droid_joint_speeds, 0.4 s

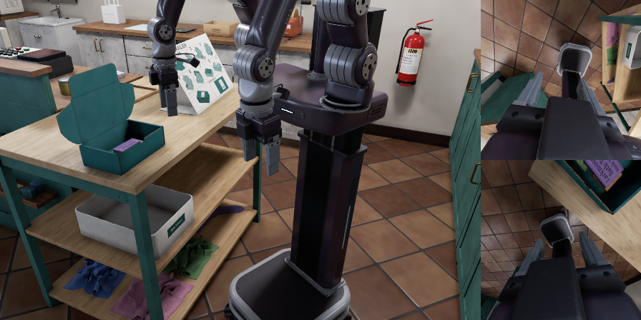R joints 5 19 7 126 1 27 7, 373 -209 202, 1 0 -100, -22 -98 -1, 71. L joints 3 22 5 124 -1 34 -3, 362 212 199, -11 0 -99, 0 -100 0, 70. Torso joints 830. Base. Camera 830 759 602, -52 -70 -49, -80 60 0

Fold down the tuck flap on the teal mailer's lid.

[-0.02, 0.02, 0.00, -0.02, -0.01, 0.01, 0.03, 0.25, 0.02, 0.03, 0.00, -0.03, 0.01, 0.01, -0.02, 0.26, 0.000, 0.013, 0.016, -0.095]
